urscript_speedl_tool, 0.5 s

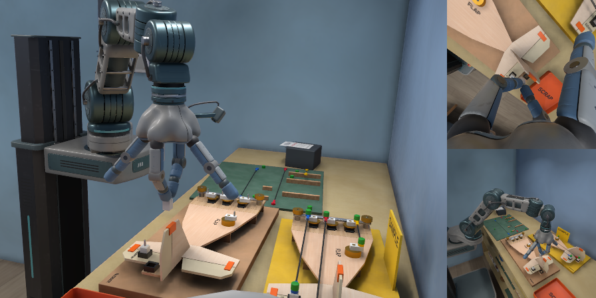R -89 265 757, 0 100 0, -31 0 -95, 1, tips 0 -10 157, 120 0 142, 0 10 157, -120 0 142. Base. Camera 1254, 1 24 97, 100 -4 0

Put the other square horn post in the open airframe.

speedl(in_tool([-0.021, 0.070, 0.151, 0.00, 0.00, 0.03]), a=5)
rq_move(255)
set_thumb([0.000, 0.000, 0.000])
set_index([0.000, 0.000, 0.000])
set_middle([0.000, 0.000, 0.000])
set_ring([0.000, 0.000, 0.000])
set_base([0.000, 0.000, 0.000])
